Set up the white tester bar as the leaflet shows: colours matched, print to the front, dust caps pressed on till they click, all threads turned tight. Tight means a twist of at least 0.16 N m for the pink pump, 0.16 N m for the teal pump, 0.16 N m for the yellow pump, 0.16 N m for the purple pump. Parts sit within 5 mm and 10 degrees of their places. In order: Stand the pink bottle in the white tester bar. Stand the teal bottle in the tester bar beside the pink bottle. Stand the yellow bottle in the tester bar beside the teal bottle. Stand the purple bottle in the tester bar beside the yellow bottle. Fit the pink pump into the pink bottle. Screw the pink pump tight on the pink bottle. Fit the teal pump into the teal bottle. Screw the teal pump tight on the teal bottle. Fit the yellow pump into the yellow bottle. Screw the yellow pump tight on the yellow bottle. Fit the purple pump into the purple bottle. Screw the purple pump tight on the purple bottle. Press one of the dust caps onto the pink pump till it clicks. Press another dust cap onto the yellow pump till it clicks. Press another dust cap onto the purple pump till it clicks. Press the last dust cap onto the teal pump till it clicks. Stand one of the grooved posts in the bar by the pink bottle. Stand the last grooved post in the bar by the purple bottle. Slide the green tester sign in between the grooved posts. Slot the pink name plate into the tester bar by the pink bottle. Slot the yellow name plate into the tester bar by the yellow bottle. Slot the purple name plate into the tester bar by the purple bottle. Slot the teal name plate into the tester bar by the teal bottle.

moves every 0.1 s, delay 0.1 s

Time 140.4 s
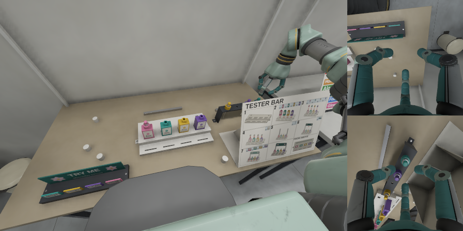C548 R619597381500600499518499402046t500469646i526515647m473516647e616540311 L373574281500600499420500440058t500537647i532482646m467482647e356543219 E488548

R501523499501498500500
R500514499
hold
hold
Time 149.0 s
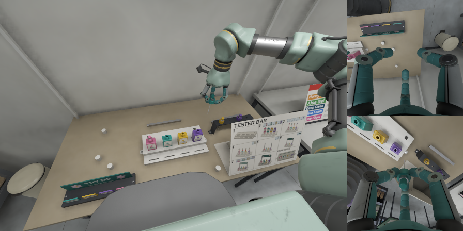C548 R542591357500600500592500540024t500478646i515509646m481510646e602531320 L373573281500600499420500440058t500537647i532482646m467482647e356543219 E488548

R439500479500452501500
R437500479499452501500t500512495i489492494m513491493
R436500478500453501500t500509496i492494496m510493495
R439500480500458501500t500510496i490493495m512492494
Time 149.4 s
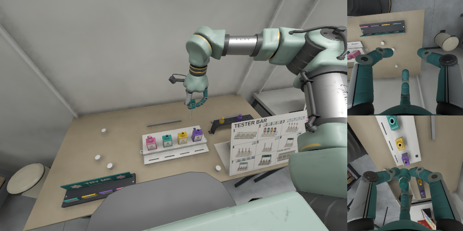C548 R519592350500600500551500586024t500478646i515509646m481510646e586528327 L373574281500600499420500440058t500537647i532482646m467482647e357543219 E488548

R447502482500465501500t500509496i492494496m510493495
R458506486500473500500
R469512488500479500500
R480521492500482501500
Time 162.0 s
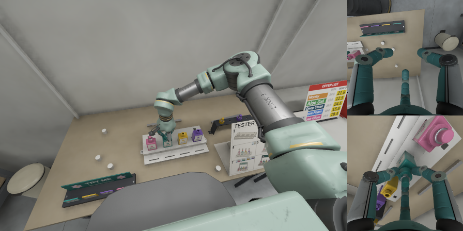C548 R492641341500600500471500596030t500478647i520512647m480512646e553546336 L373574281500600499420500440058t500537647i532482646m467482647e357543219 E488548

Rt500501499i499499499m501500500
Rt500507497i491495496m508495497
Rt500513494i484490491m515491492
Rt500517492i479488488m520488488
R501498499500502500500m519489489
R501499499500516500500
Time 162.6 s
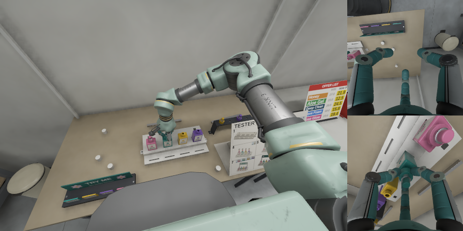C548 R492641341500600500471500596024t500482646i518511646m482510646e553546336 L373574281500600499420500440058t500537647i532482646m467482647e357543219 E488548

R501499499500532500500
R502500499500547500500
R502499500500555500500
R501499499500559500500
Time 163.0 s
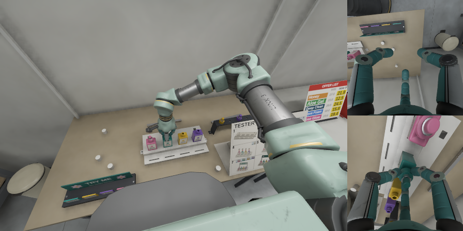C548 R492641341500600500504500600024t500482646i518511646m482510646e554548336 L373574281500600499420500440058t500537647i532482646m467482647e357543219 E488548

R501499499501560500500
R501499499501560500500e504516500
R502499499501559500500
R502500499500559500500
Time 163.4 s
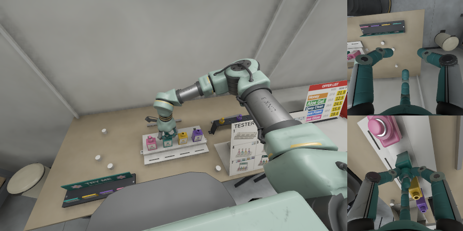C548 R492641341500600500572500570024t500482646i518511646m482510646e556552336 L373574281500600499420500440058t500537647i532482646m467482647e357543219 E488548

R502499499500560500500
R501499500500560500500
R501499499501560500500
R501500499501560500500
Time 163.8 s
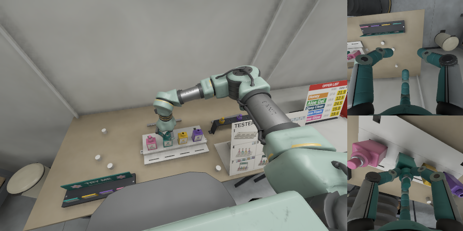C548 R492640341500600500600500501024t500482646i518511646m482510646e558557336 L373573281500600499420500440058t500537647i532482646m467482647e357542219 E488548

R501499499501560500500
R501499499500560500500
R502499499500560500500
R502500499500560500500t500514493m519491490
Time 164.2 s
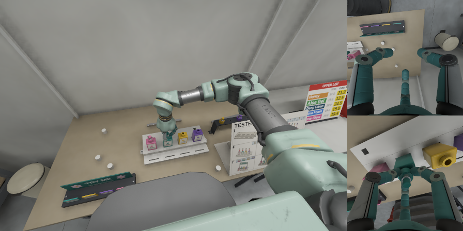C548 R492640341501600500572500431024t500482646i519511646m483510646e560562335 L373573281500600499420500440058t500537647i532482646m467482647e357542219 E488548

R501499499500560500500
R501499499500560500500
R501499499500560500500
R501499499500559500500
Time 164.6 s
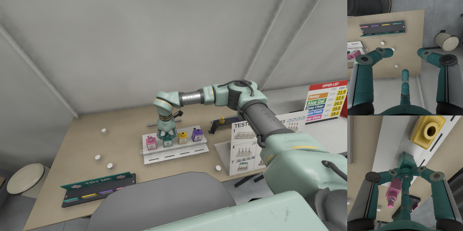C548 R492641341500600499504499400024t500482646i519511646m483510646e561568334 L373573281500600499420500440058t500537647i532482646m467482647e357542219 E488548

R501499499500559500500
R501499499500560500500
R501499499500559500500
R501499499500554500500
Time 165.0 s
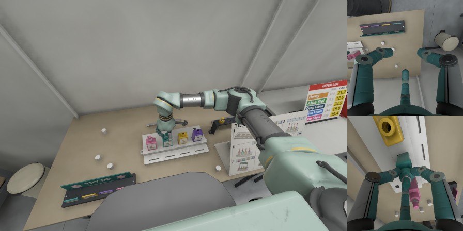C548 R492641341500600499433499425024t500482646i519511646m483510646e562575333 L373573281500600499420500440058t500537647i532482646m467482647e357542219 E488548

R501499499500547500500
R501499499500530500500
R501499499500514500500
hold
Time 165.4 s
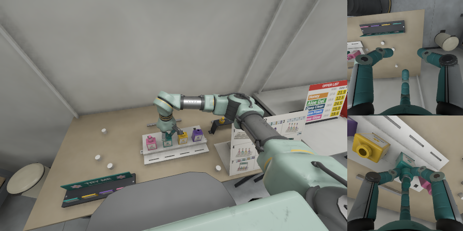C548 R492641341500600499403499476024t500482646i519511646m483510646e562580331 L373573281500600499420500440058t500537647i532482646m467482647e357542219 E488548

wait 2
Rt500507497i489495495m510495495
Rt500501500i499500500m501500500
Rt500499500i501501500m499501500
Rt500497500i502501500m498501500
Rt500496500i503501500m497501500
Rt500493500i505502500m495503500
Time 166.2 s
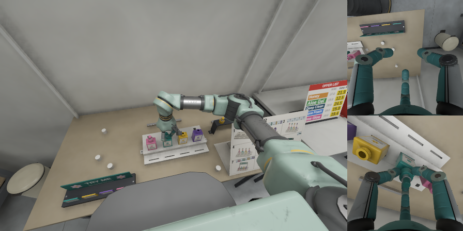C548 R492641341500600499402500479029t500480646i521512647m481512646e562580331 L373573281500600499420500440058t500537647i532482646m467482647e357542219 E488548

Ri503502500m496502500
Rt500496500
hold
hold
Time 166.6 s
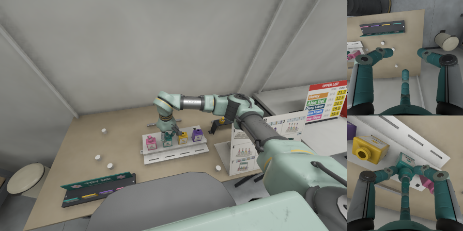C548 R492641341500600499402500479039t500473647i524514647m476514646e562580331 L373573281500600499420500440058t500537647i532482646m467482647e357542219 E488548

R502498499500491500500
R501498499500475500500
R501498499501458500500
R501498499500447500500
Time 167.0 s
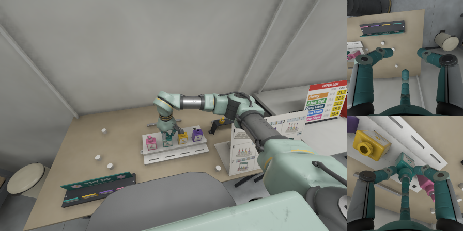C548 R492641341500600499408500461040t500472647i524514647m476514646e562579332 L373573281500600499420500440058t500537647i532482646m467482647e357542219 E488548

R502498499500441500500
R501498499500439500500
R501499499500438500500
R501499499500438500500
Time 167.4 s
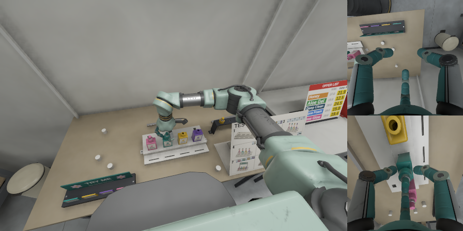C548 R492641341501600500459500409040t500472647i524514647m476514646e562572334 L373573281500600499420500440058t500537647i532482646m467482647e357542219 E488548

R502499499500438500500
R502498499500439500500
R501498499500439500500
R501498499500438500500
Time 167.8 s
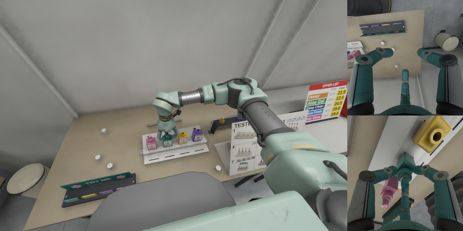C548 R492641341501600500527500404040t500472647i524514647m476514646e560565335 L373573281500600499420500440058t500537647i532482646m467482647e357542219 E488548

R501499499500438501500
R501499499499438501500
R501499499499438500500
R501498499500438500500
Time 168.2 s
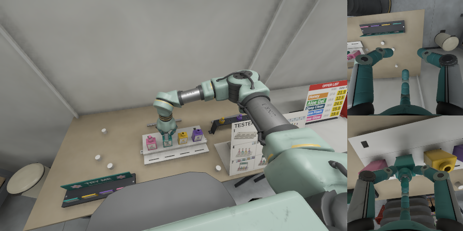C548 R492641341500600500592500461040t500472647i524514647m476514646e559560336 L373573281500600499420500440058t500537647i532482646m467482647e357542219 E488548

R501498499500438500500
R502499499500438500500
R502499499500438500500
R502499499500438501500
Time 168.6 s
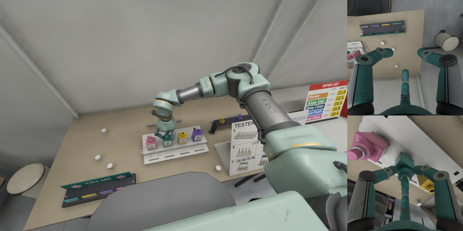C548 R492641341501600500592499539040t500472647i524514647m476514646e557554336 L373573281500600499420500440058t500537647i532482646m467482647e357542219 E488548

R501498499500438501500
R501499499500438500500
R501498499500438500500
R501499499500439500500
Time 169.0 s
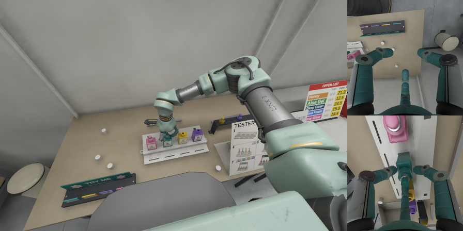C548 R492641341500600500536500593040t500472647i524514647m476514646e555549336 L373573281500600499420500440058t500537647i532482646m467482647e357542219 E488548

R501498500500441500500
R501499499500446500500
R502499499500460500500
R501499499500478500500
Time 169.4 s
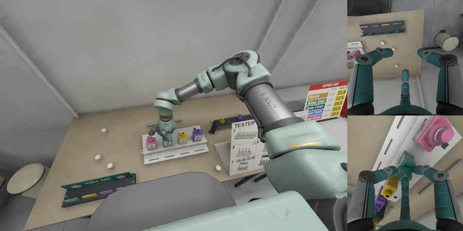C548 R492641341500600500465500594040t500472647i524514647m476514646e553546336 L373573281500600499420500440058t500537647i532482646m467482647e357542219 E488548

hold
hold
hold
Rt500504500i496498500m503498500
Rt500505500i496497500
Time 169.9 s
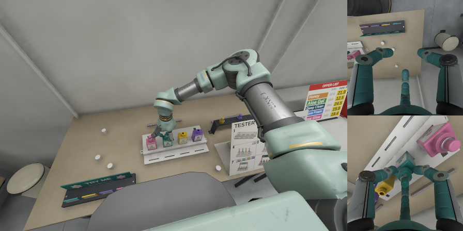C548 R492641341500600500454500589040t500472647i524514647m476514646e553545336 L373573281500600499420500440058t500537647i532482646m467482647e357542219 E488548

Rt500505500i496497500m503498500
Rt500505500i496497500m503498500
Rt500505500i495498500m503498500
Rt500505500i495498500m503498500
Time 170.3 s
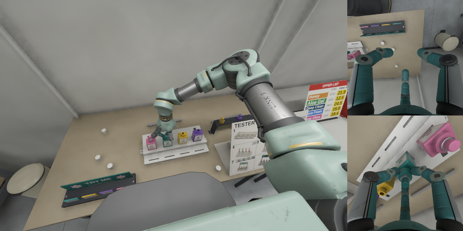C548 R492641341500600500454500589028t500479647i519511647m480511646e553545336 L373573281500600499420500440058t500537647i532482646m467482647e357542219 E488548

Rt500499500i500500499m504498501
Rt500506497i492495496m507496497
R502499499t500512494i485491491m514492492
Rt500513494i484491492
R502499499500503500500t500512495
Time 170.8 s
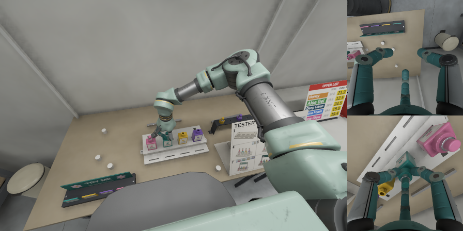C548 R492641341500600500454500589024t500480646i518510646m482510646e553545336 L373573281500600499420500440058t500537647i532482646m467482647e357542219 E488548

R501499499500517500500i486492493m512493494
R501499499500533500500
R501499499500548500500
R501499500501556500500
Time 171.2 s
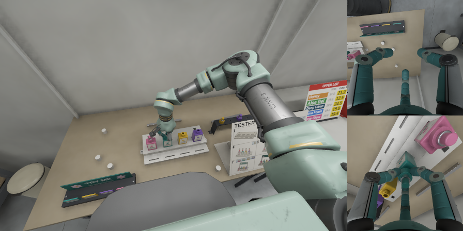C548 R492641341500600500472500596024t500481646i518510646m483511646e553546336 L373573281500600499420500440058t500537647i532482646m467482647e357542219 E488548

R501499499501561500500e505516501
R501499499501562500500t500512495i484491493m513491493
R502499499500562501500t500513494i482490491m515490492
R502499500500562501500t500515493i480489489m517489490
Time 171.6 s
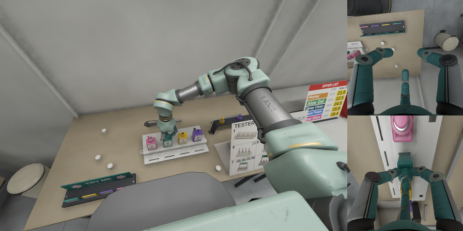C548 R492641341500600500545500589024t500481646i518510646m483511646e555551336 L373574281500600499420500440058t500537647i532482646m467482647e357543219 E488548

R502499499500562500500t500516492
R501499499500562500500
R501500499500562500500m518489490
R501499499501562500500
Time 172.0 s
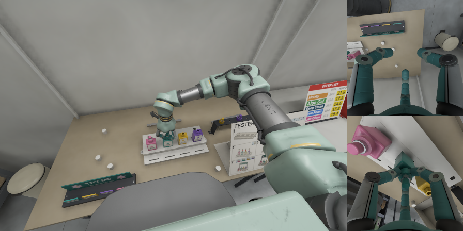C548 R492642341500600500595500531023t500482646i517510646m483510646e558556336 L373574281500600499420500440058t500537647i532482646m467482647e357543219 E488548

R501499499500562499500
R501499499500562500500
R501499499500562500500
R501499499500562500500
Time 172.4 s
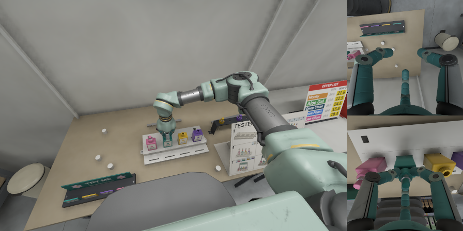C548 R492642341500600500589500454023t500482646i517510646m483511646e559561336 L373574281500600499420500440058t500537647i532482646m467482647e357543219 E488548

R501499499500562500500
R501499499500562500500
R501499499501562500500
R501499499500562500500
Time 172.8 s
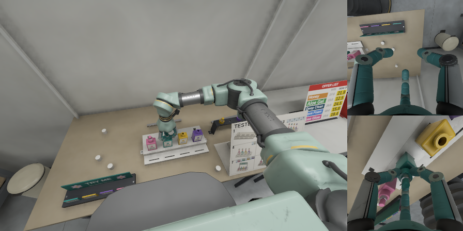C548 R492642341500600499529499404023t500482646i517510646m483511646e561567335 L373574281500600499420500440058t500537647i532482646m467482647e357543219 E488548

R501499499500562500500t500515493m518488489
R502499499500562500500
R501499499500562500500
R501499499500561500500
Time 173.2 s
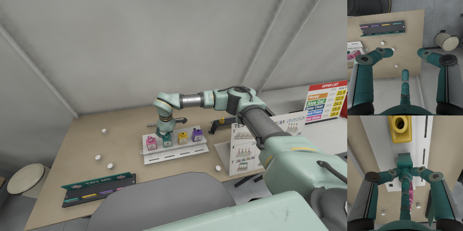C548 R492642341500600499452499412023t500481646i517510646m483510646e562574333 L373574281500600499420500440058t500537647i532482646m467482647e357543219 E488548

R501499499500557500500
R501499499501549500500
R501499499501531500500t500513495i483490491m514489492
R501499499500514500500t500510496i486492493m511491494
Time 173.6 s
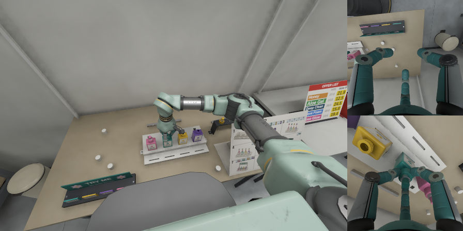C548 R492642341500600499406500467023t500481646i517510646m483510646e562580331 L373574281500600499420500440058t500537647i532482646m467482647e357543219 E488548

R501499499500503500500
Rt500511495
hold
Rt500509496i489494495m509494495
Rt500503499i496498499m503498499
Rt500499500i501500500m499500500
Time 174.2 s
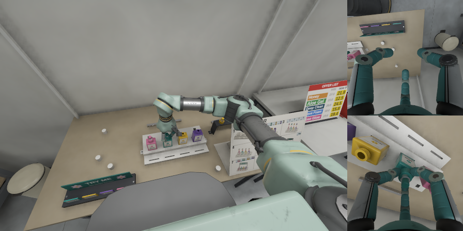C548 R492642341500600499402500479025t500481647i518510647m482510646e562581331 L373574281500600499420500440058t500537647i532482646m467482647e357543219 E488548

Rt500498500i502501500m498501500
Rt500497500i503501500m497501500
Rt500496500i503502500m497502500
Rt500494500i505503500m496502500
hold
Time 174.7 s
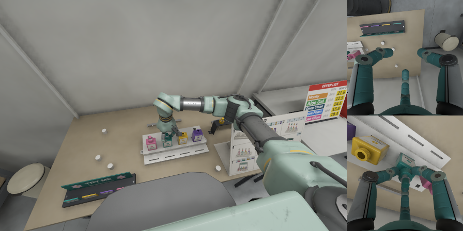C548 R492642341500600500402500479033t500476647i521512647m478512646e562581331 L373574281500600499420500440058t500537647i532482646m467482647e357543219 E488548

hold
Ri501501500
R501498499500497500500m499501501
R501498499500484500500
R501498499500468500500
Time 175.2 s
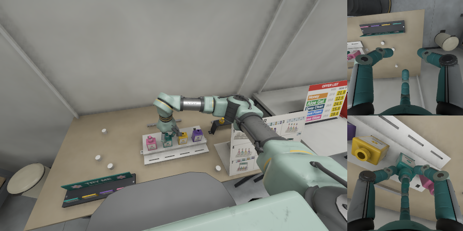C548 R492642341500600500402500478040t500472647i525514647m476513646e562581331 L373574281500600499420500440058t500537647i532482646m467482647e357543219 E488548

R501498499500453500500
R501498500500445500500
R502498499500442500500
R501498499500441500500
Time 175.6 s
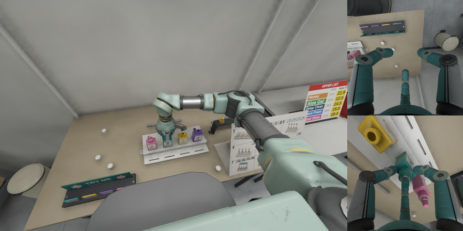C548 R492642341500600500426500432041t500472647i525514647m475514647e562576333 L373574281500600499420500440058t500537647i532482646m467482647e357543219 E488548

R501498499500440500500
R501499499500440500500
R502499499500440500500
R501499499500440500500
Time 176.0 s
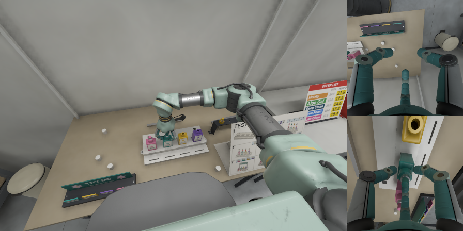C548 R492642341501600500494500400041t500472647i525514647m475514647e561569334 L373574281500600499420500440058t500537647i532482646m467482647e357543219 E488548

R501498499499440500500
R501499499499440500500
R501498500500440501500
R501499499500440501500
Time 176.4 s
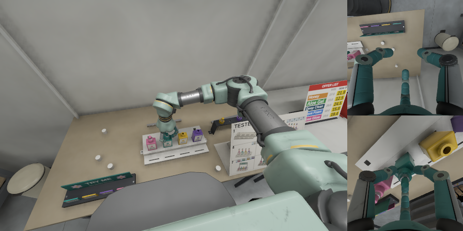C548 R492642341501600500565499424041t500472647i525514647m475514647e559563335 L373574281500600499420500440058t500537647i532482646m467482647e357543219 E488548

R502498499500440500500
R502499499500440500500
R502499499500440500500
R501499499500440500500
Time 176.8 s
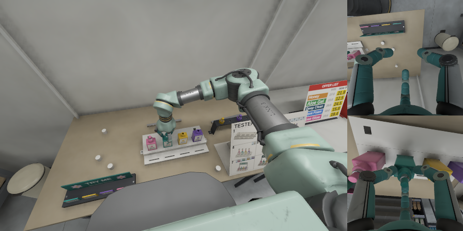C548 R492642341501600500600500491041t500472647i525514647m475514647e558557336 L373574281500600499420500440058t500537647i532482646m467482647e357543219 E488548

R501498499500440500500
R501498499500440500500
R501499499500440500500
R501499499500441500500
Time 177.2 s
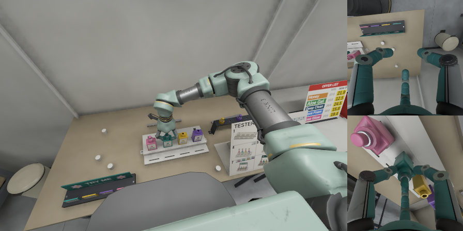C548 R492642341500600501578499563041t500472647i525514647m475514647e556552336 L373574281500600499420500440058t500537647i532482646m467482647e357543219 E488548

R501499499499441500500
R502498499500441500500
R502499499500445500500
R501498499500453500500
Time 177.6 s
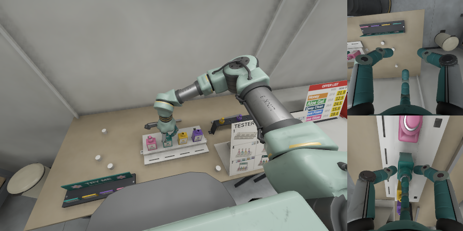C548 R492642341500600500513500599041t500472647i525514647m475514647e554548336 L373574281500600499420500440058t500537647i532482646m467482647e357543219 E488548

R501499499500470500500
hold
hold
hold
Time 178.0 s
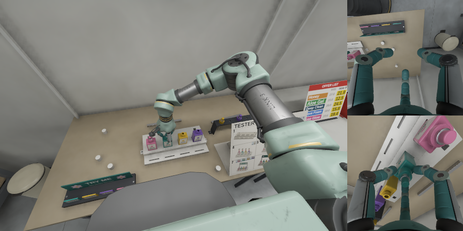C548 R492642341500600500469499595041t500472647i525514647m475514647e553546336 L373574281500600499420500440058t500537647i532482646m467482647e357543219 E488548

Rt500504500i496498500m505497500
R501498499500500500500t500505500i495497500
Rt500505500i495497500m505497500
Rt500505500i495497500m505497500
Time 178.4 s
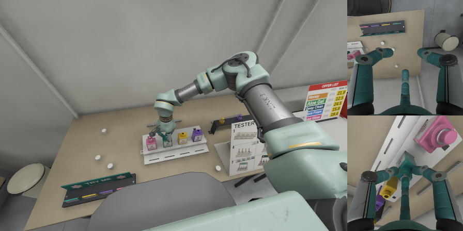C548 R492642341500600500469500595032t500476647i521512647m479512647e553546336 L373574281500600499420500440058t500537647i532482646m467482647e357543219 E488548

Rt500505500i495497500m505497500
R502499499t500501500i499499500m505497500
Rt500506497i492495496m508495496
Rt500517491i479488487m521488487
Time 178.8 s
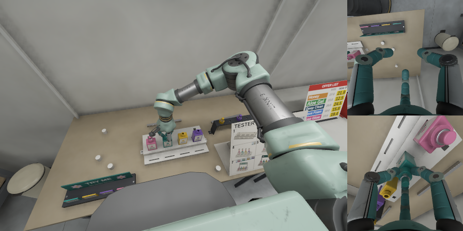C548 R492642341500600500469500595027t500479647i519511648m482510648e553546336 L373574281500600499420500440058t500537647i532482646m467482647e357543219 E488548

Rt500526485i468482477m530483477
Rt500527484i467482475m532482475
R501499499500503500500t500526485
R501499499500516500500
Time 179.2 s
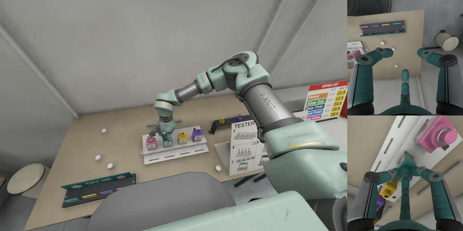C548 R492642341500600500469500595023t500481646i518510646m484510646e553546336 L373574281500600499420500440058t500537647i532482646m467482647e357543219 E488548

R501500499500532500500m530481476
R501500499500546501500i467482476
R501499499500554501500
R501499499500558500500
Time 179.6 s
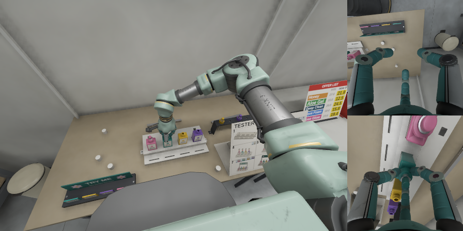C548 R492642341500600500511500599022t500481646i518509646m485510646e554548336 L373574281500600499420500440058t500537647i532482646m467482647e357543219 E488548

R501499499500559500500
R501499499500560500500e504516500
R501499499500560500500
R502499499500560500500
